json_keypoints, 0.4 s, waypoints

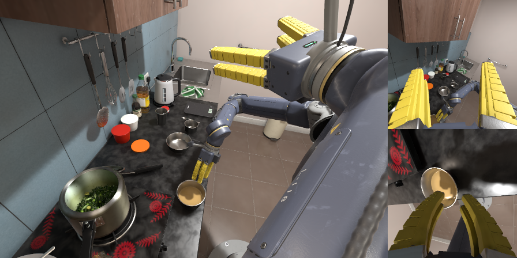R 434 -96 99, 13 37 -92, -30 -87 -39, 37. L 387 36 703, 60 -80 -7, -74 -58 35, 110. Camera 401 407 782, 14 -77 -63, -96 -25 10
{"right": {"points": [419.3, -140.2, 209.8, 443.0, -70.8, 110.6, 425.9, -120.5, 88.2]}, "left": {"points": [315.2, 132.4, 711.8, 338.7, -1.3, 725.9, 434.7, 74.1, 680.9]}}

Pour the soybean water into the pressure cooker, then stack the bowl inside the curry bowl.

{"right": {"points": [419.3, -138.2, 190.4, 443.0, -69.1, 91.1, 426.1, -118.1, 68.9]}, "left": {"points": [315.3, 132.4, 711.8, 338.7, -1.3, 725.8, 434.7, 74.2, 680.7]}}
